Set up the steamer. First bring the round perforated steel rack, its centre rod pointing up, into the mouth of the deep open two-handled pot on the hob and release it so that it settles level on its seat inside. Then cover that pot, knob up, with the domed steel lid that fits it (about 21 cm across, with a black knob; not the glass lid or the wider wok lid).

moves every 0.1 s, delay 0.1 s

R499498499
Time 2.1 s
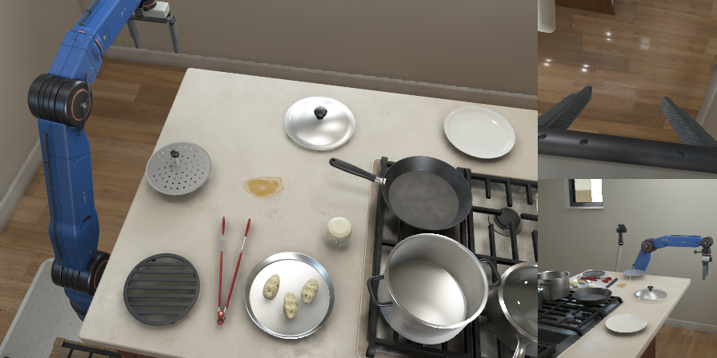C555 R399781580500600500402500518128

R499496498
R499493498500499499500
R500487496500497498500
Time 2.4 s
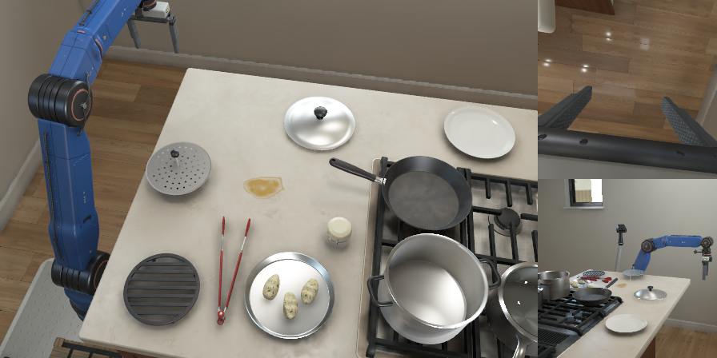C555 R399781580500600500402500518128

R500481493499496498500
R501473490499494497500
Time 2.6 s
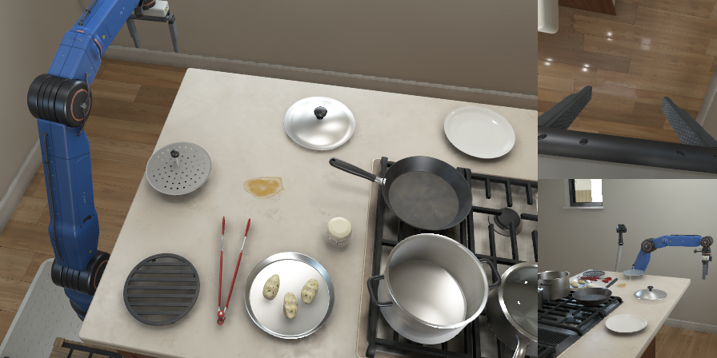C555 R399779580501600500401501516128

R501466488499493497500
R501459485498490495500
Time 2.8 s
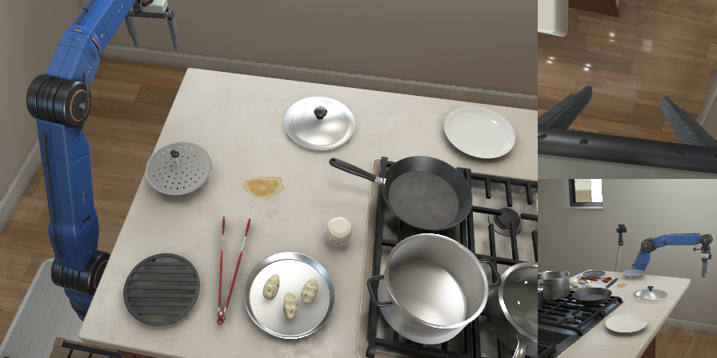C555 R400774578502600499401502513128

R503453483497489494500
R503449478496487493500
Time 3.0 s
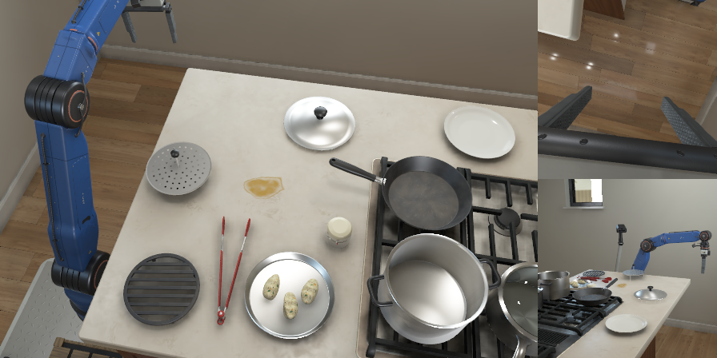C555 R400766575505600499400505506128

R505448473496487492500
R505451466495486490500
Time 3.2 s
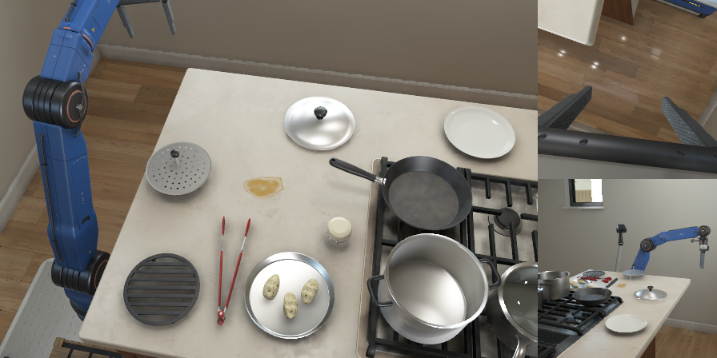C555 R401757571510599497401510497128

R506457461494485489500
R506466456493485488500
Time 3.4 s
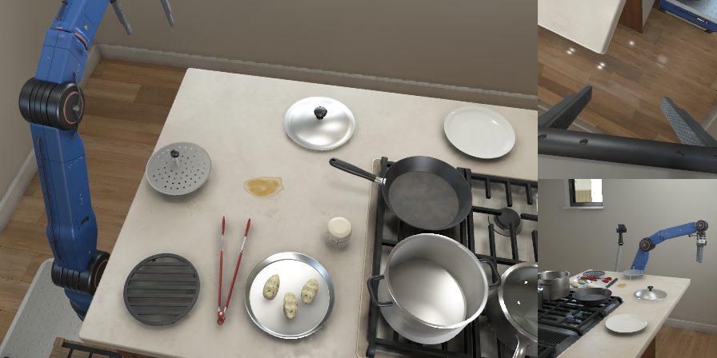C555 R402747565517598496402516487128

R506474451492486488500
R507482446491487488500
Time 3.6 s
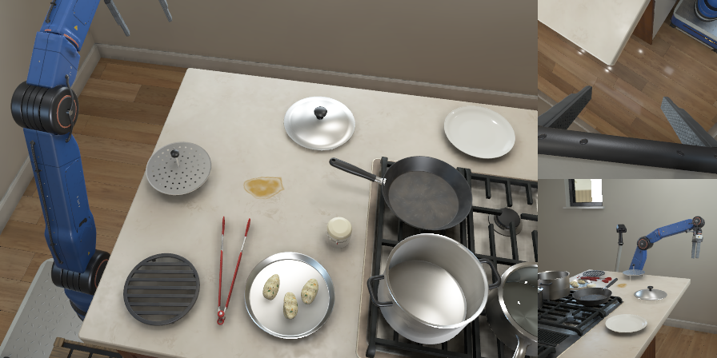C555 R404740556525597494406523476128

R507489443491487489500
R507493442490487489500
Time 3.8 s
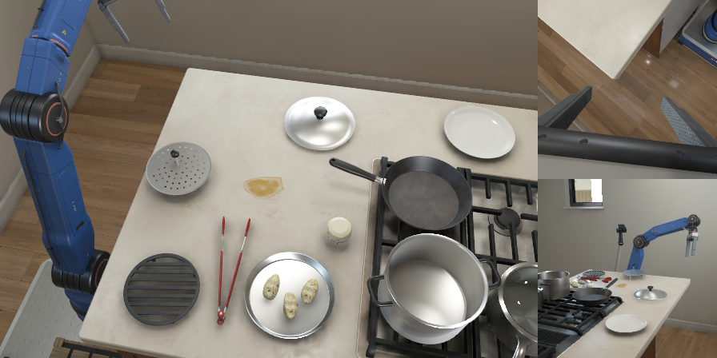C555 R406736546534594491411529466128

R507495441490488489500
R507497441489488489500
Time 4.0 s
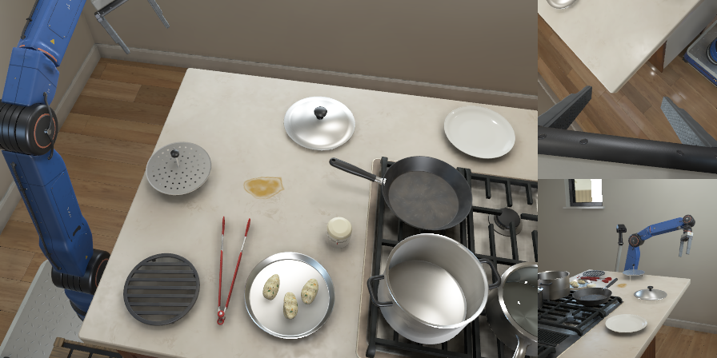C555 R407735534542590489417533455128

R507497440488488489500
R507497442487489489500
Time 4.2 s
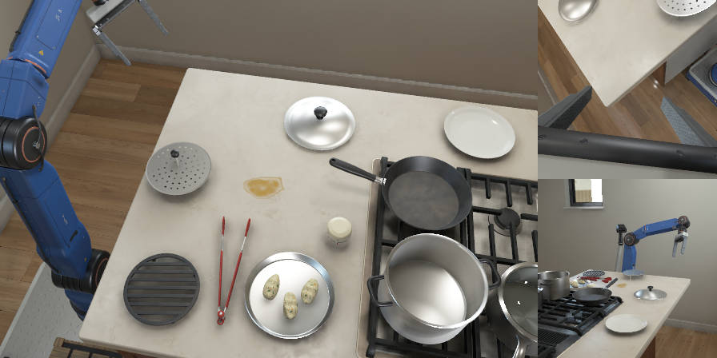C555 R409735522550586486424536446128

R507497442487490490500
R507497442487490490500
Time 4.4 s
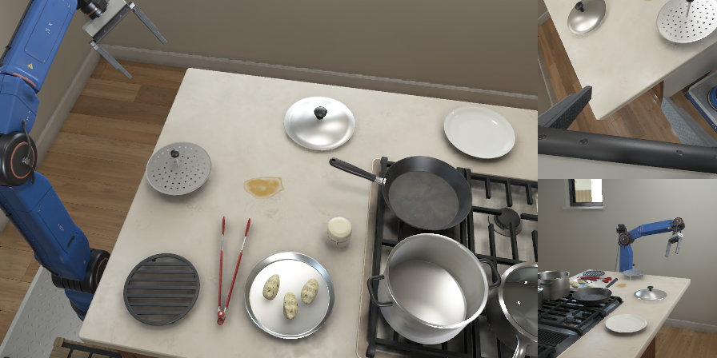C555 R411735511558580484432536437128

R507497442486490491500
R507498443485491491500
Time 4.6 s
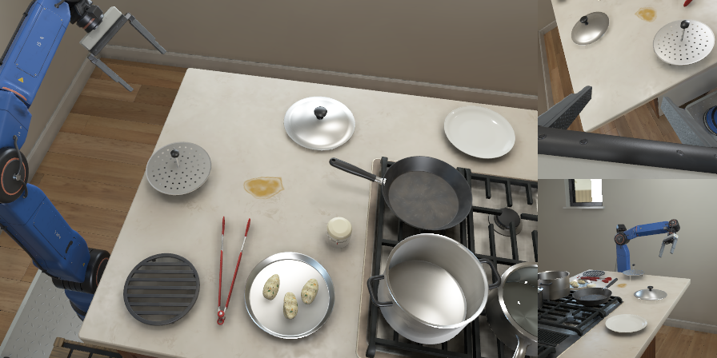C555 R413735499564574481439535429128

R508499444485492491460
R509501444484492492460
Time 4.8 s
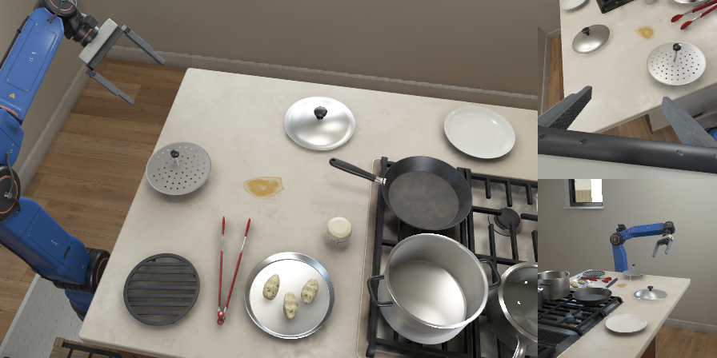C555 R415735488570568479446531421128

R510502445484492493460
R511504448484493494460
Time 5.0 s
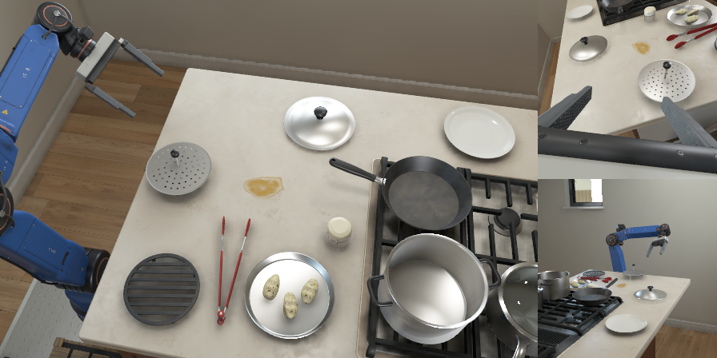C555 R417735476576561476453525415124

R511505452486494494478
R510506459487495495500
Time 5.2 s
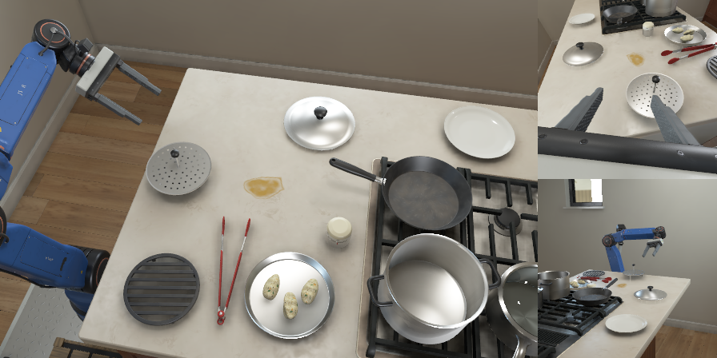C555 R419736466580554474459518411088

R509505465489496496500
R508504472491497498500
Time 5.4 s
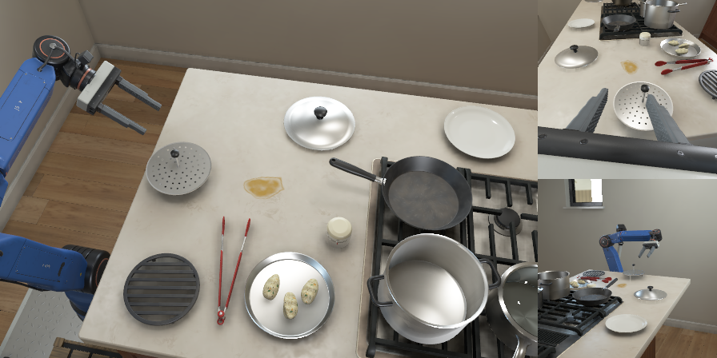C555 R422738457583549473463511408071

R506503476493498498500
R503502483494498499500
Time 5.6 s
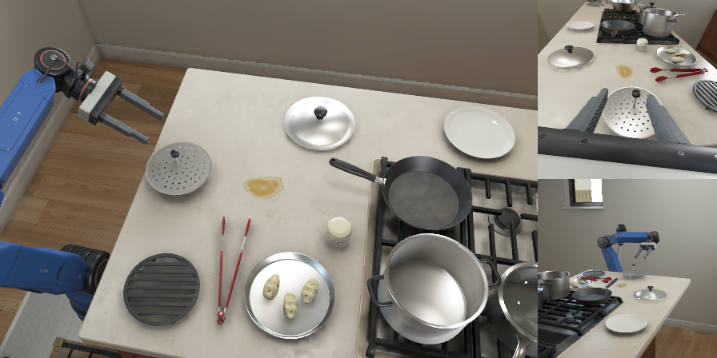C555 R424739451584545471465505406071

R502500489496499499500
R501499494
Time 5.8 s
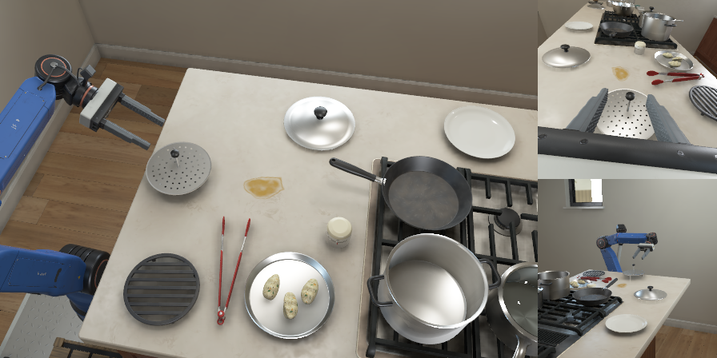C555 R425740448585543471467501406071

hold
hold
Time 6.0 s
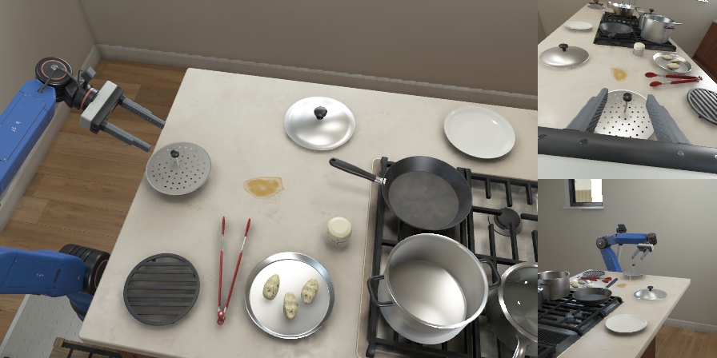C555 R426740446586542470467500406071

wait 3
R498498499
R498497499
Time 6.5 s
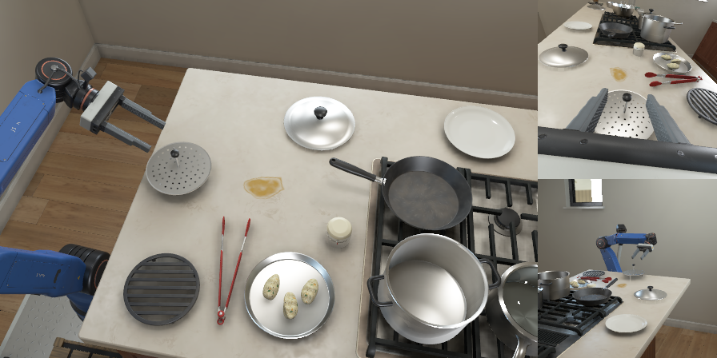C555 R426740446586542470467500406071

hold
hold
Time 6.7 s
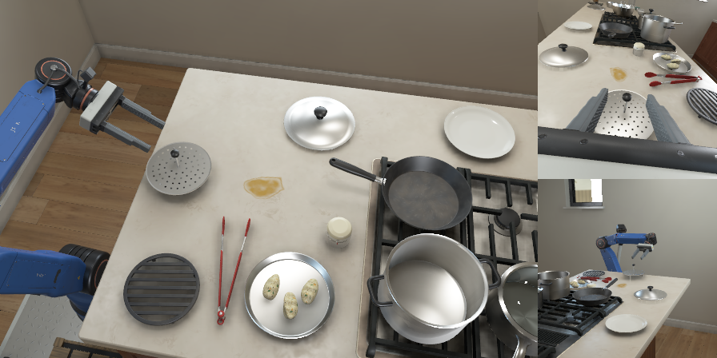C555 R425740446586542470467500406071

hold
R501502497500500500485
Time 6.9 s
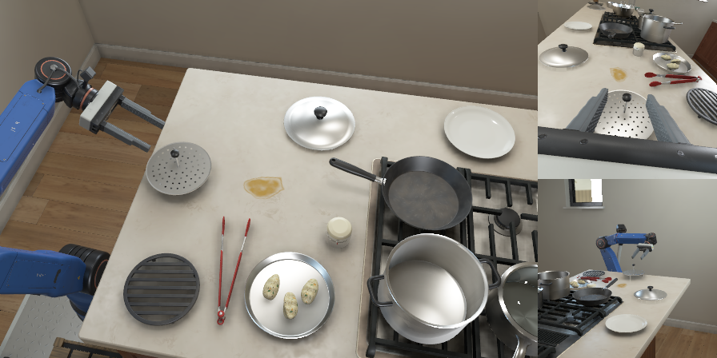C555 R425739446586542470467500406071

R505506496
R510511494
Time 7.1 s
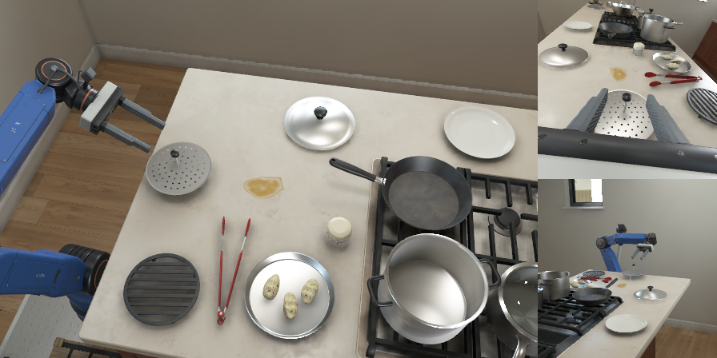C555 R426740446585543470467500406071

R514516492
R516517491
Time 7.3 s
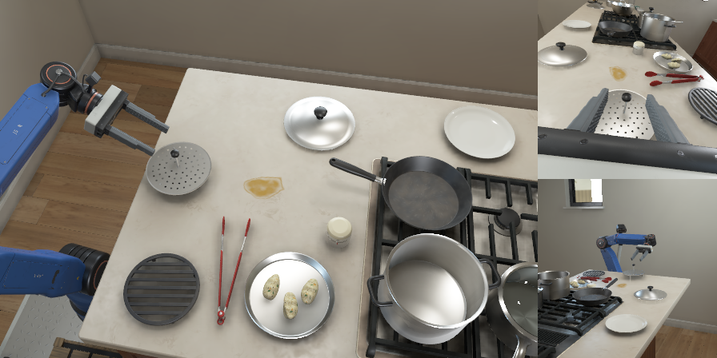C555 R428743445585543470467500406056

R516516492
R516513493
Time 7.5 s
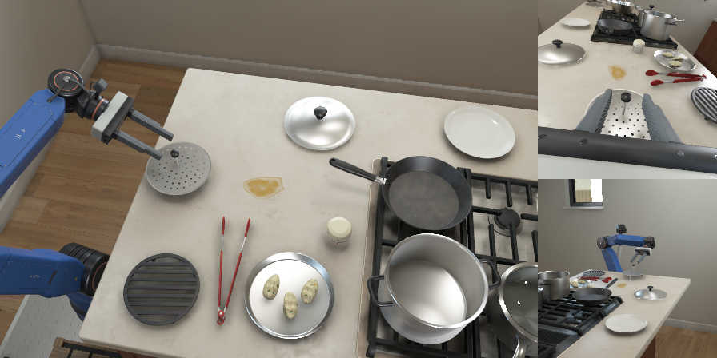C555 R432747443585542470467500406056

R514511494
R510507496
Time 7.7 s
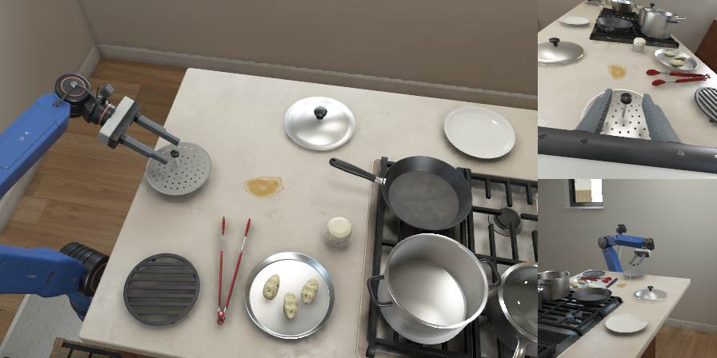C555 R436750442585543470467500406056

R506504497
R503501498
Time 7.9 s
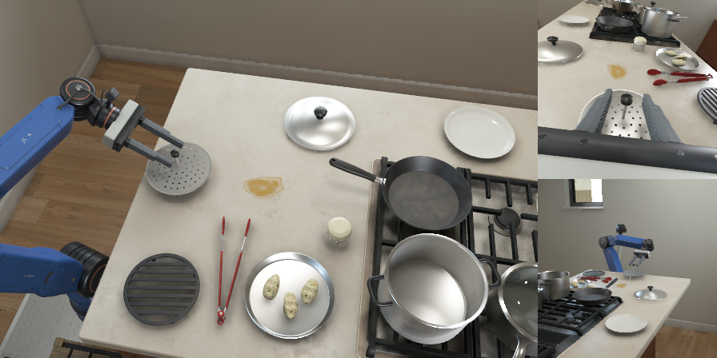C555 R438752441585543470467500406056

hold
hold
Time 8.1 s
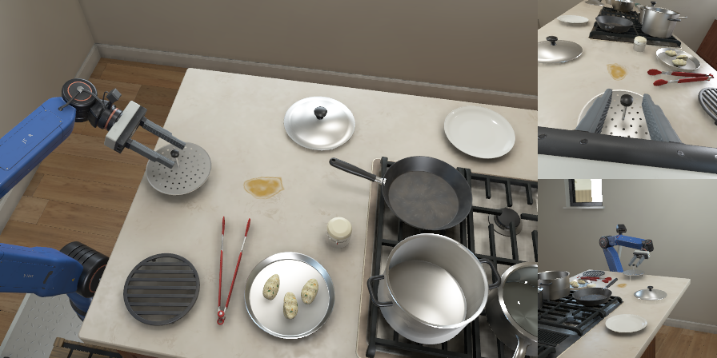C555 R438752441585543470467500406056

R499498499500500500460
R499498499500500500460
R499498499500500500460
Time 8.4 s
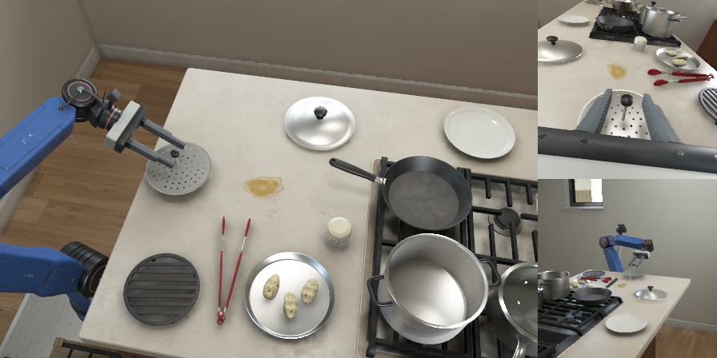C555 R438752441585543470467500406056

R499498499500500500460
R499498499500500500479
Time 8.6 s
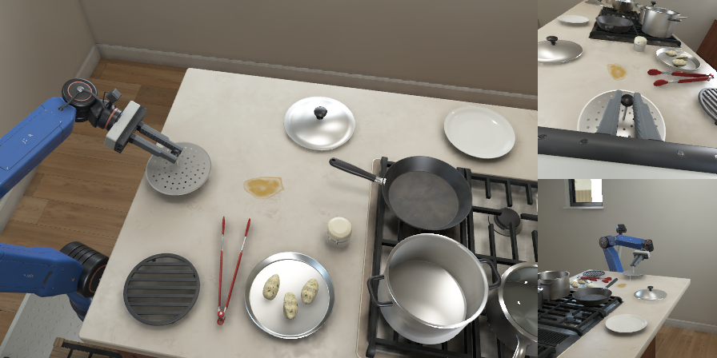C555 R438752441585543470467500406021

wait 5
R499493499
R499486499
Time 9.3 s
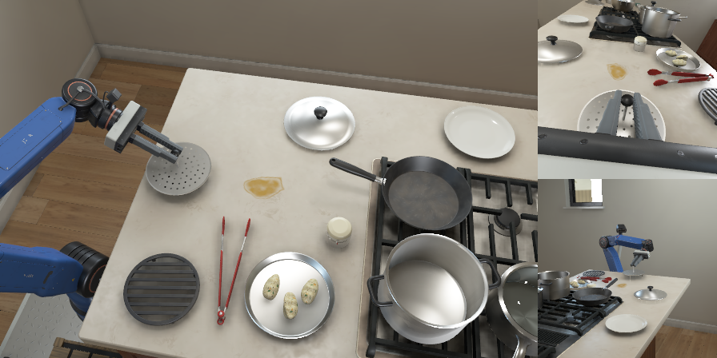C555 R438752441585543470467500406021

R501476498
R504468496
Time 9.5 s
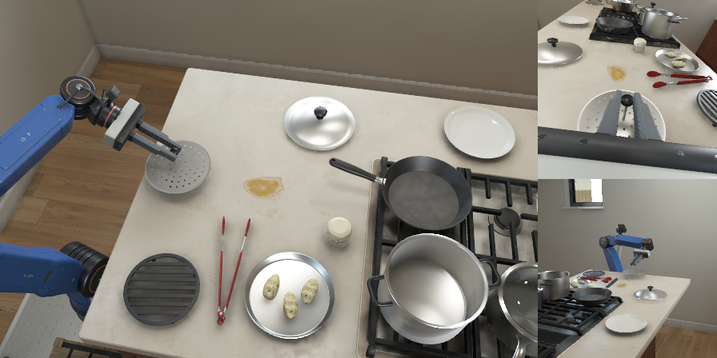C555 R438749441585543470467500406021

R510459492500500499500
R516453488
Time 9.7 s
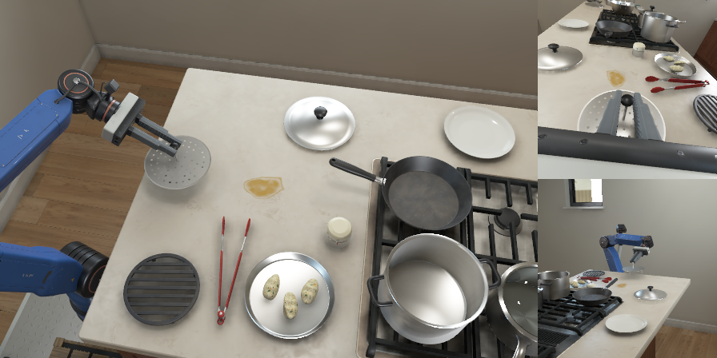C555 R440742440585543470467500406021

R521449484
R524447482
